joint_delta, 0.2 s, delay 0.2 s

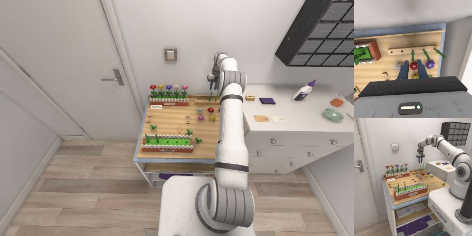R joints 7 64 44 0 73 -8, 794 -91 177, -1 0 -100, 2 -100 0, 22. Torso joints 587. Base. Head 2 51. Camera 0 152 793, 63 2 -78, 3 -100 0

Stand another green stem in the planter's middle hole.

R500518515500468500500 B500500500 E499500
